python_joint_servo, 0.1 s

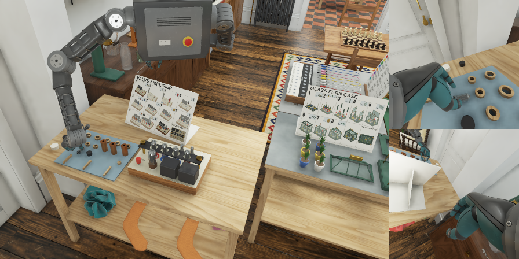R joints 44 22 -73 99 68 -62 -35, 378 77 1054, 0 -1 -100, -17 99 -1, 34, tips 15 22 125, 24 72 126, 7 71 126, -10 40 66. L joints -14 61 -120 76 -51 -85 -132, -131 531 863, 33 -18 -93, -47 -88 0, 20, tips 15 -22 124, 15 -71 126, 6 -43 72, -10 -40 65. Torso joints 596. Base. Camera -1348 141 1936, 76 -15 -63, -17 -98 3
right.servo_j([0.766, 0.385, -1.266, 1.727, 1.192, -1.086, -0.619])
right.gripper.move(0.034)
right.move_thumb(0.015, 0.022, 0.125)
right.move_index(0.024, 0.072, 0.126)
right.move_middle(0.007, 0.071, 0.126)
right.move_ring(-0.010, 0.040, 0.066)
left.servo_j([-0.247, 1.062, -2.094, 1.323, -0.894, -1.488, -2.310])
left.gripper.move(0.020)
left.move_thumb(0.015, -0.022, 0.124)
left.move_index(0.015, -0.071, 0.126)
left.move_middle(0.006, -0.043, 0.072)
left.move_ring(-0.010, -0.040, 0.065)
torso.move(0.596)
base.move(0.000, 0.000, 0.000)

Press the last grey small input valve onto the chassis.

right.move_thumb(0.014, 0.022, 0.125)
left.servo_j([-0.257, 1.097, -2.031, 1.437, -0.776, -1.483, -2.241])
left.gripper.move(0.019)
left.move_index(0.015, -0.070, 0.125)
left.move_middle(0.006, -0.043, 0.074)
